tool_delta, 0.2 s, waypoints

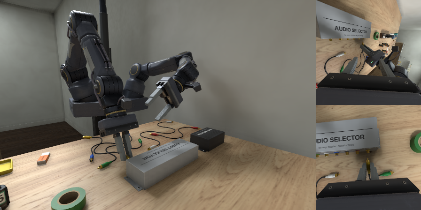R -97 236 448, 26 93 -27, -73 0 -68, 11. L -13 113 530, -60 59 -54, -44 -81 -40, 65. Camera 1061, 0 17 98, 100 0 0

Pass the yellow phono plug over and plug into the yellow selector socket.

R505500502499501501490 L500500500
